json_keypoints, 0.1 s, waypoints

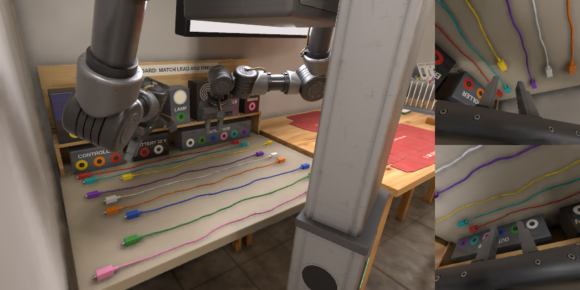R 405 -238 117, 32 -25 -91, 51 86 -5, 34. L 483 65 94, 30 26 -92, -55 84 6, 33. Base. Camera -186 495 437, 57 -73 -38, -79 -62 2
{"right": {"points": [366.9, -209.0, 227.0, 391.6, -261.8, 118.6, 419.2, -215.1, 115.7]}, "left": {"points": [447.5, 33.7, 204.0, 468.9, 86.6, 95.2, 497.8, 42.6, 92.2]}, "base": [0.0, 0.0, 0.000]}

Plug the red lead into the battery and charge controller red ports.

{"right": {"points": [370.0, -252.4, 206.8, 387.8, -312.9, 101.1, 424.8, -273.3, 98.6]}, "left": {"points": [483.5, 107.7, 208.5, 504.3, 137.6, 91.1, 522.8, 88.3, 93.7]}}
